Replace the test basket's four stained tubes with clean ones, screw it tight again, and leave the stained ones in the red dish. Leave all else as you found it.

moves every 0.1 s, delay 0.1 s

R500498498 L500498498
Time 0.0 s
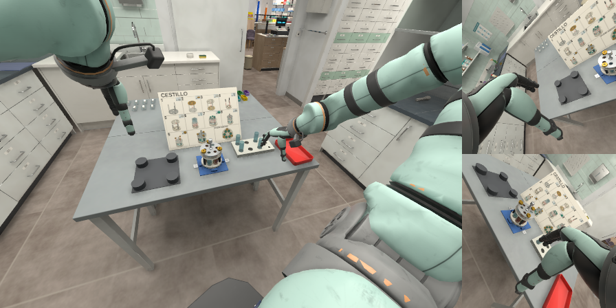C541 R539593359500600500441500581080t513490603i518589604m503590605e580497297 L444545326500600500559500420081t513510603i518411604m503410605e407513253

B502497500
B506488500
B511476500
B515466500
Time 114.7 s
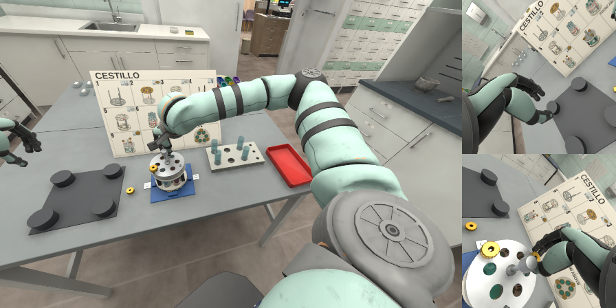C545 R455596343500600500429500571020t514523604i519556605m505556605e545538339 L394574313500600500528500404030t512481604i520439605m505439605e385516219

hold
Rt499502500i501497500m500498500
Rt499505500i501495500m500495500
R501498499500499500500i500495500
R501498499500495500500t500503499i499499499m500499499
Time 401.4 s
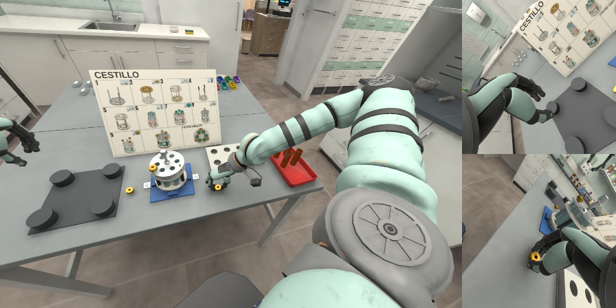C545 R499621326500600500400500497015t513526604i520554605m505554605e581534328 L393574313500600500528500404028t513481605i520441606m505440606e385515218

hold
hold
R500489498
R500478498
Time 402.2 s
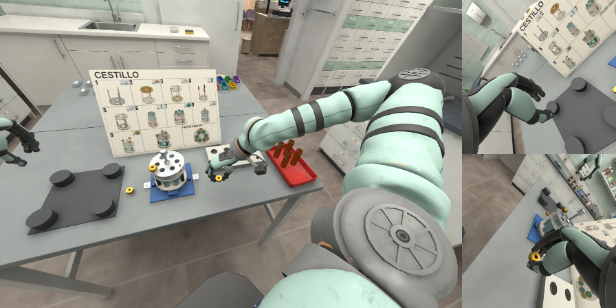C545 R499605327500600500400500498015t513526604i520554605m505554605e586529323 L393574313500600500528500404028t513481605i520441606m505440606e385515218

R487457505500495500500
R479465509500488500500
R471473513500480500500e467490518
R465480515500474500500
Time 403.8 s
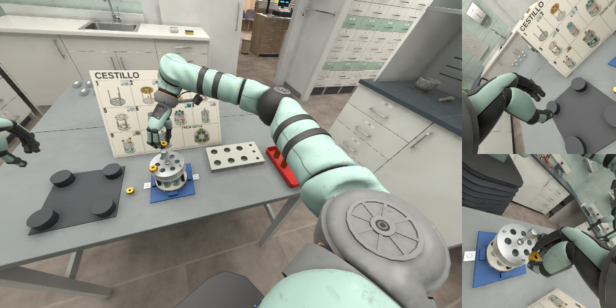C545 R455590344500600500451500413015t512526604i520554605m505554605e531549339 L393574313500600500528500404028t513481605i520441606m505440606e385515218

R500507499
hold
hold
hold
hold
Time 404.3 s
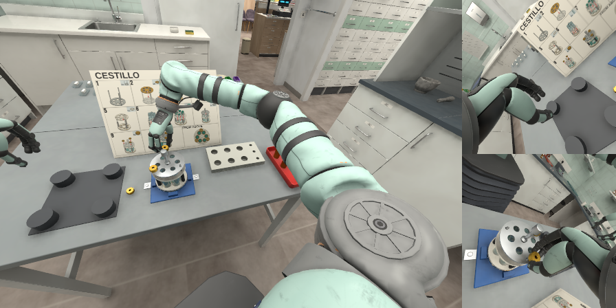C545 R455593344500600500451500413015t512526604i520553605m505554605e532551339 L393574313500600500528500404028t513481605i520441606m505440606e385515218

hold
R502498499
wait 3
R501499498
R501500498
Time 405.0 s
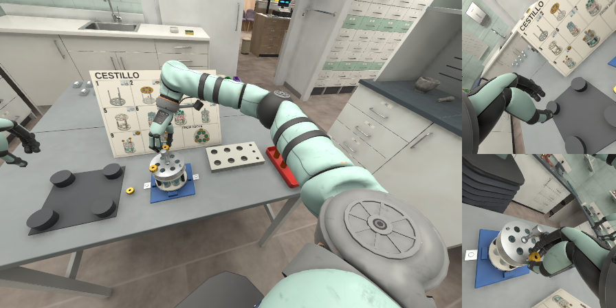C545 R455593344500600500451500413015t512526604i520553605m505554605e532551339 L393574313500600500528500404028t513481605i520441606m505440606e385515218

R501500499
R500501499
R500501499
R501501499
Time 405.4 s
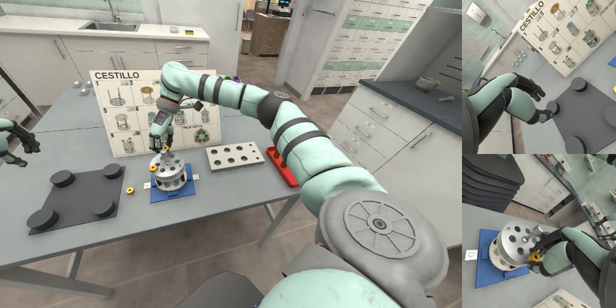C545 R455594344500600500451500413015t512526604i520553605m505554605e532552339 L393574313500600500528500404028t513481605i520441606m505440606e385515218

R501501499
hold
R501500499
hold
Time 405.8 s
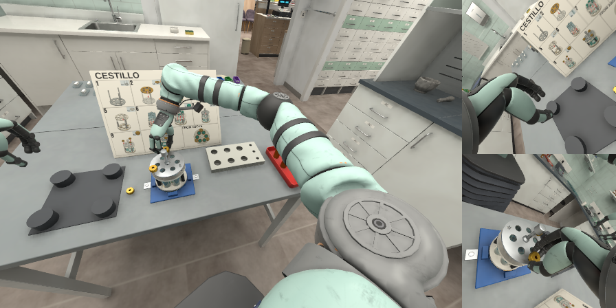C545 R455594344500600500451500413015t512526604i520553605m505554605e532552339 L393574313500600500528500404028t513481605i520441606m505440606e385515218

hold
hold
R501499499
R501500499
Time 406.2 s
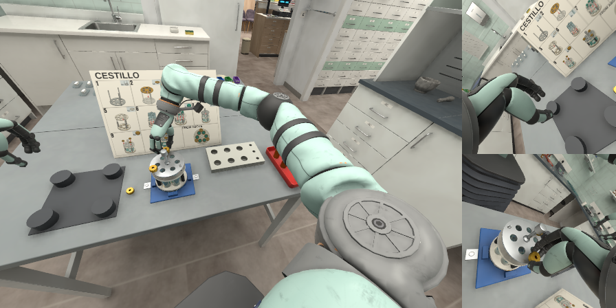C545 R455595344500600500451500413015t512526604i520553605m505554605e532552339 L393574313500600500528500404028t513481605i520441606m505440606e385515218

R500500499
R500500499500503500500
R501500499500520500500
R501499499500539500500
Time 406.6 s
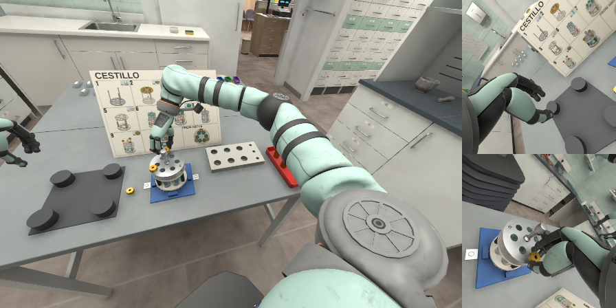C545 R455595344500600500449500414015t512526604i520553605m505554605e532553339 L393574313500600500528500404028t513481605i520441606m505440606e385515218

R501498499500547500500
R501499499500548501500
R501499500501548501500
R501498499500548501500
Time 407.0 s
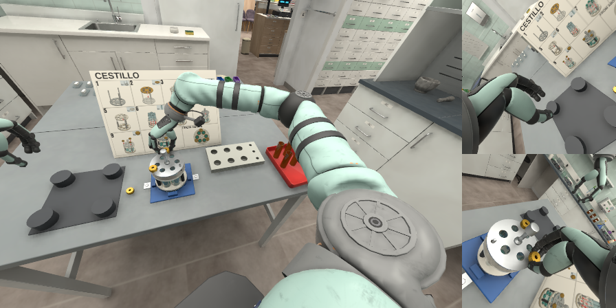C545 R455596344501600500407501462015t511526604i520553605m505554605e547550340 L393574313500600500528500404028t513481605i520441606m505440606e385515218

R501498499500548501500
R500499499500549500500
R500499499500549500500
R501498499501545501500
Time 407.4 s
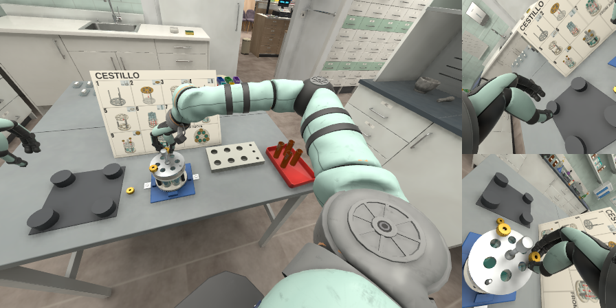C545 R455596343501600499406501534015t511526604i520553605m505554605e551541339 L393574313500600500528500404028t513481605i520441606m505440606e385515219

R501498500501528501500e483491499
hold
hold
Rt502509498m501496498
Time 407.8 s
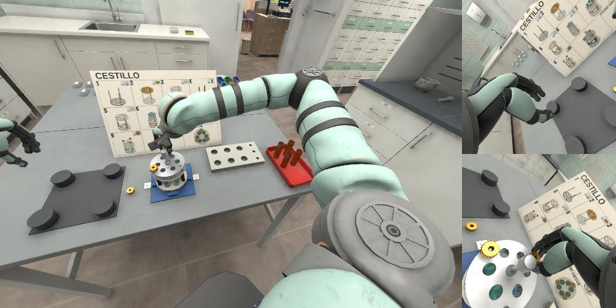C545 R455596343499600500429500570015t511525604i520553605m505554605e545537339 L393574313500600500528500404028t513481605i520441606m505440606e385515219

Rt502507499i499496499m500497499
R501498499t500502500i500499500m500499500
R501498499500495500500t499500500i500501500m499501500
R501499499500477499500t499499500i500501500m500501500
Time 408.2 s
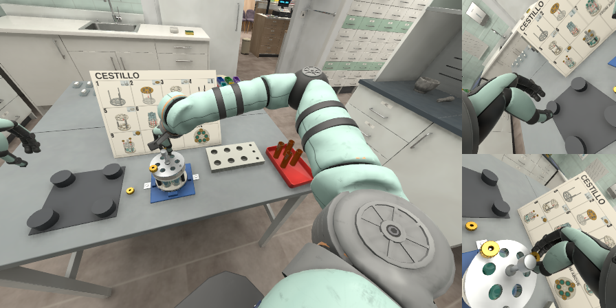C545 R455596343500600500429500570016t512525605i520553605m505554605e545537339 L393574313500600500528500404028t513481605i520441606m505440606e385515218

R501499499500459499500t500498500i500502500m500502500
R501498500500451500500
R501498500500450501500
R500498500499450501500
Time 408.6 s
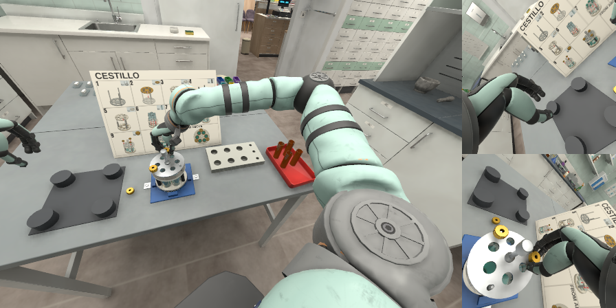C545 R455596343502600500403502525020t511523605i520556606m505556605e551540339 L393574313500600500528500404028t513481605i520441606m505440606e385515218

R500498500499449501500
R500499499499448501500t500500499
R500499498499449501500
R499498498499449500500
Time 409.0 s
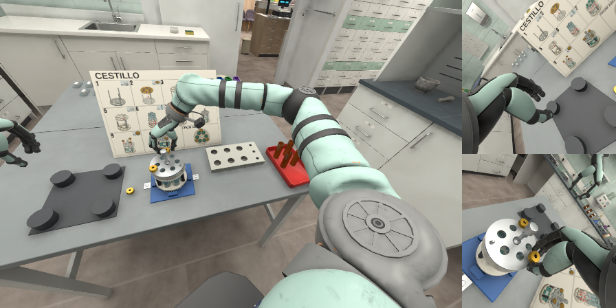C545 R456596344500600500413501451021t511523604i520556606m505556605e545549340 L393574313500600500528500404028t513481605i520441606m505440606e385515218

R500498498500453500500
R500498498500471500500
R500499498501490499500
R501498498501498499500t501499501i500501500
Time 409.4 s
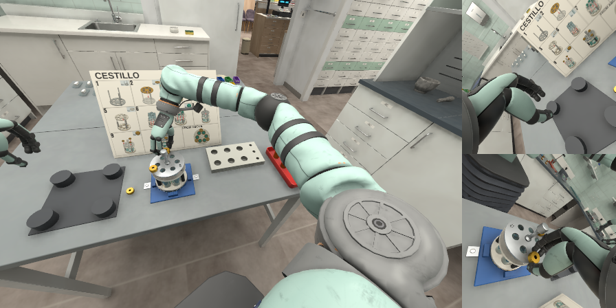C545 R456595344499600499459499409021t511523604i520556606m505556605e530553339 L393574313500600500528500404028t513481605i520441606m505440606e385515218

hold
hold
R500499500t501503500i500496500m501497500
Rt501502500i500498500m501499500
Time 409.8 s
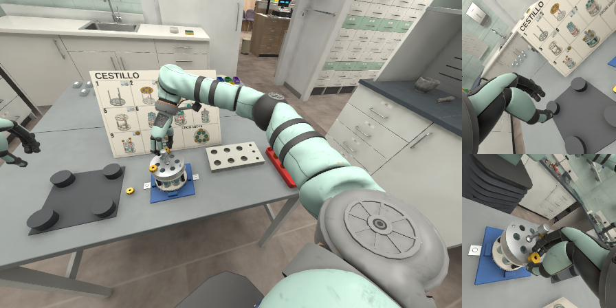C545 R455595344500600500461500408022t512522605i520557606m505556605e529553339 L393574313500600500528500404028t513481605i520441606m505440606e385515218

R501499499500501500500t501507499i500497499m500497499
R501499499500505500500t501510497i499496498m500496498
R501498499500522500500t501510497i499495498m500496498
R501498498500541500500i499495499m500495499
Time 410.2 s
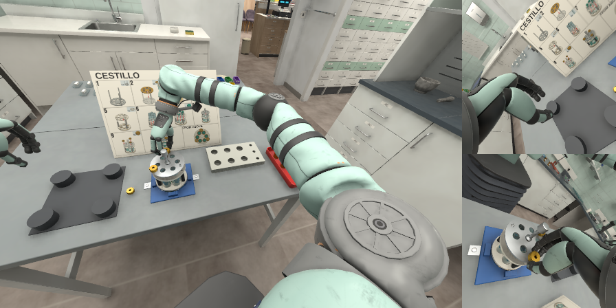C545 R455596344500600500457500409016t513525604i520554605m505554605e530553339 L393574313500600500528500404028t513481605i520441606m505440606e385515218

R502498498500549500500t501509498
R502498499500550501500
R501498499500551501500
R501498498500551501500
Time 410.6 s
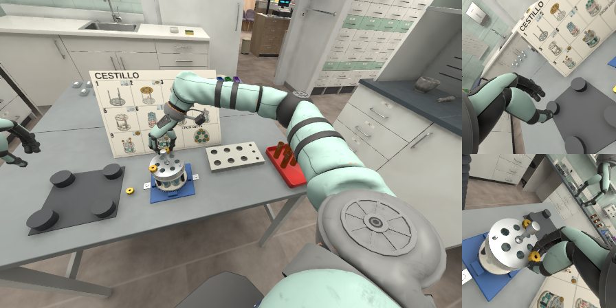C545 R455596344501600500410501457015t512526604i520554605m506554605e546550340 L393574313500600500528500404028t513481605i520441606m505440606e385515218

R501498498500551501500
R500498498500550500500
R500498498500551500500
R500498498501548501500
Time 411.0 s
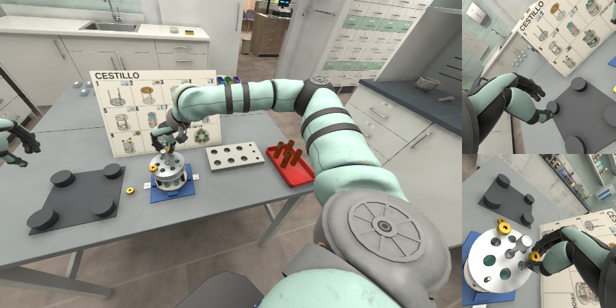C545 R455596343501600499405501531015t512526604i520554605m506554605e551540339 L393574313500600500528500404028t513481605i520441606m505440606e385515218

R500498499501530501500
hold
R500498499501502500500t504509497
hold
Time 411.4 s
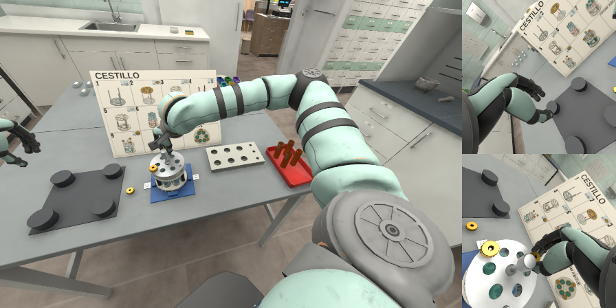C545 R455596343499600499429500570015t511526604i520554605m506554605e546538339 L393574313500600500528500404028t513481605i520441606m505440606e385515218

hold
hold
hold
R500498499500499500500t501505499i500498499m500498499
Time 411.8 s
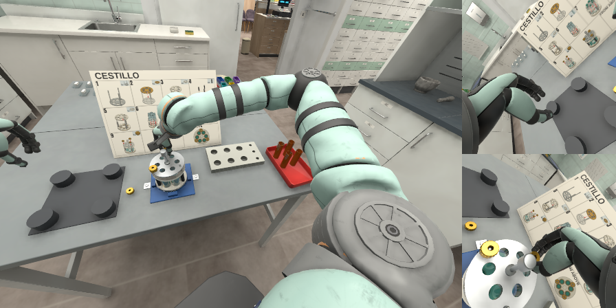C545 R455596343500600500429500571015t513525604i520554605m506553605e545538339 L393574313500600500528500404028t513481605i520441606m505440606e385515218

R500498499500495500500t500501500i501500500m500499500
R501498499500477499500t500499500i500501500m500501500
R501498498500459499500t500499500i500502500m500502500
R501499499500451500500t500499500i499502500m500502500
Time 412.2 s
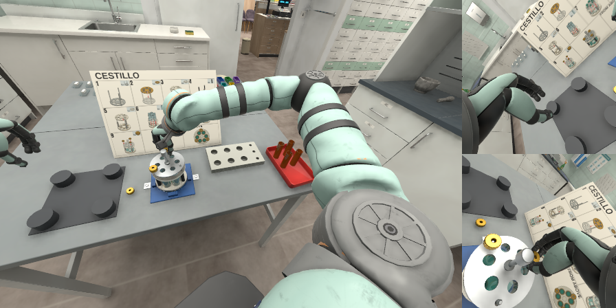C545 R456596343501600500414501551018t513524604i520555605m505554605e548538339 L393574313500600500528500404028t513481605i520441606m505440606e385515218

R501499500500450501500
R501498500499450501500
R500499500499449500500
R500499499500449500500i500499500
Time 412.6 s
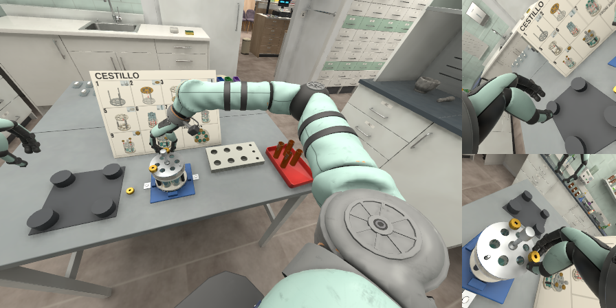C545 R455595344501600500402501478020t512523604i520557605m505556605e550545339 L393574313500600500528500404028t513481605i520441606m505440606e385515218

R500499499500449500500
R500499498500449500500m500501500
R500499498500453500500
R500498499500470500500
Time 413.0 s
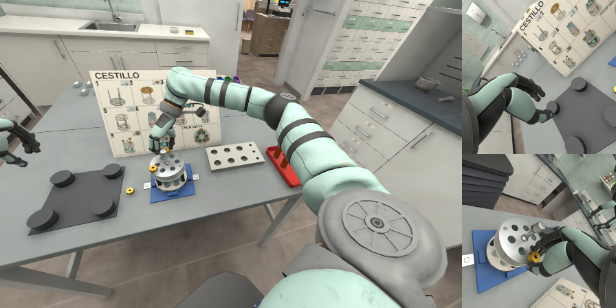C545 R455596344499600500445499417020t512523604i520556605m505557605e536552339 L393574313500600500528500404028t513481605i520441606m505440606e385515218

Rt500499500
R502499498
R502499499501500499500i500501500
hold
